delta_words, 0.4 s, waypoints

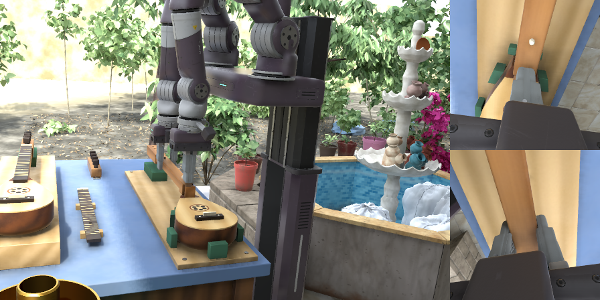R -149 357 1297, 0 100 0, -93 0 -36, 29. L -69 328 1090, 0 100 0, 93 0 36, 0. Base. Camera 445, 2 22 97, 100 -8 0

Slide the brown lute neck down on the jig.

R down 2 away 1 close 10 L right 1 down 5 tipaway 0 B500501500
